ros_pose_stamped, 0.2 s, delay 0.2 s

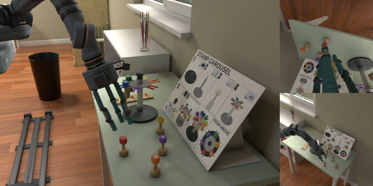R 536 -368 115, 31 -24 -92, -74 55 -39, 48. Camera 406 -1123 570, 23 88 -42, 97 -25 -1
pose: {position: {x: 0.5358, y: -0.3682, z: 0.1146}, orientation: {x: -0.440, y: 0.875, z: -0.180, w: 0.087}}
gripper: {position: 0.0478}

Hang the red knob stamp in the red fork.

pose: {position: {x: 0.5303, y: -0.3903, z: 0.1048}, orientation: {x: -0.425, y: 0.882, z: -0.185, w: 0.085}}
